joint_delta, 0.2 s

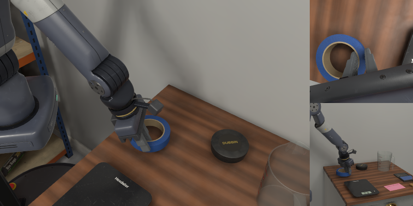R joints 31 29 106 14 26 -27, 449 -207 43, 33 -8 -94, -26 -96 -1, 17. Torso joints 521. Camera 408 -683 626, 10 73 -68, 99 -13 0

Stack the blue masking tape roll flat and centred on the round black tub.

R492489440469569542483
